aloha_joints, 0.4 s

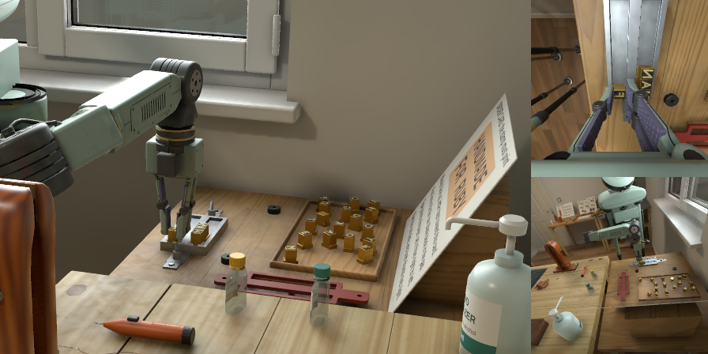R joints 75 101 -66 141 -64 95 -8, 502 -6 44, 0 1 -100, 98 -22 0, 18. Torso joints 575. Base. Camera 635 -1395 585, 1 95 -31, 100 0 4
[1.313, 1.771, -1.152, 2.456, -1.117, 1.664, -0.139, 0.15, 0.575, 0.000, 0.000, 0.000]

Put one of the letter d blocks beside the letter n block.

[1.307, 1.776, -1.155, 2.453, -1.115, 1.667, -0.136, 0.27, 0.575, 0.000, 0.000, 0.000]
